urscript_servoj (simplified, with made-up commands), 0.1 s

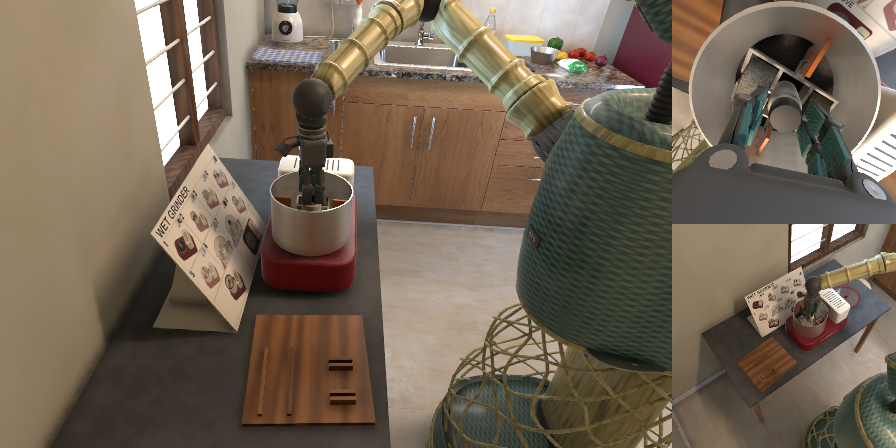R joints 132 41 47 113 115 69 45, 675 -192 232, -1 -1 -100, 18 -98 1, 50. Torso joints 542. Base. Camera 651 792 803, -4 -83 -56, -100 1 5
servoj([2.3021, 0.7158, 0.8230, 1.9708, 2.0082, 1.2066, 0.7840])
rq_move(141)
set_torso([0.542])
set_base([0.000, 0.000, 0.0000])

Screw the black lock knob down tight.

servoj([2.2593, 0.7437, 0.8815, 1.9699, 1.9792, 1.2481, 0.3384])
set_base([0.000, 0.000, 0.0005])
